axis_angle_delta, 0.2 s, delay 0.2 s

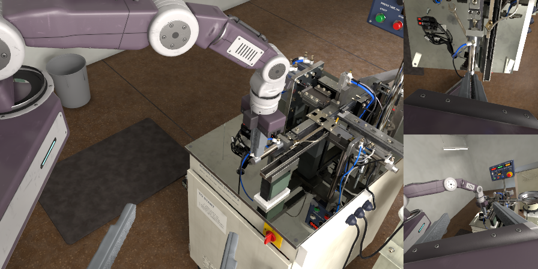R 390 -74 1280, 13 98 -14, 98 -15 -11, 110. L 513 406 934, -1 0 -100, 59 -81 0, 6. Camera 441 -327 1678, -7 72 -69, 100 10 0

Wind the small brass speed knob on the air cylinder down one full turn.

right position: 0.0 0.0 0.0; rotation: 0.28 -0.96 0.02 0.1
left position: 0.0 0.1 0.1; rotation: 0.05 -0.60 0.80 0.6; gripper: 2.1
